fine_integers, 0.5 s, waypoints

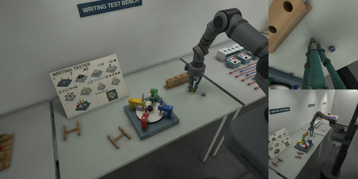R 594 -120 16, 0 0 -100, -1 -100 0, 24. Base. Camera -19 559 786, 70 -28 -66, -43 -90 -7
59375,-12007,1558,31411,-169,-64,2431,0,0,0

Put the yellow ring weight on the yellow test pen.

59191,-7411,7931,31398,-172,5,1879,-4,-9,0
